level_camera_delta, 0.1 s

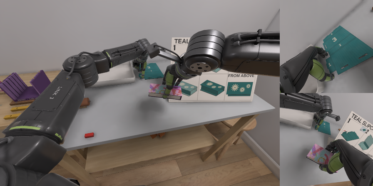R 99 278 335, -17 99 3, 16 0 99, 51, tips 16 13 124, 21 79 125, 4 79 125, -13 78 122, -27 78 109. L 10 383 633, -3 100 -1, 18 -1 -98, 72, tips 15 -4 124, 24 -90 125, 6 -90 125, -10 -40 66, -22 -39 60. Base. Head 21 41. Camera 1208, 0 66 75, 100 0 0

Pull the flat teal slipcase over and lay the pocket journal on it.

R500500500500500500485t500545485i500475494m501487497r501493499l501498500 L500502500t500500500i500500499m500500500r500500500l501500500 E499500
